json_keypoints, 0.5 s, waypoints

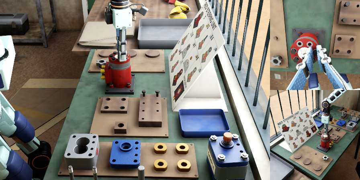R 489 21 968, -1 0 -100, 6 -100 0, 12. Base. Camera 314 -1095 1527, 16 83 -53, 98 -21 -2
{"arm": {"points": [490.6, 20.6, 1088.2, 488.4, 36.8, 968.2, 490.2, 4.9, 968.1]}, "base": [0.0, 0.0, 0.000]}

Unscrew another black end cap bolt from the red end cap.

{"arm": {"points": [490.7, 23.7, 1089.2, 482.7, 35.3, 969.3, 497.8, 12.5, 969.2]}, "base": [-0.1, 0.1, 0.000]}
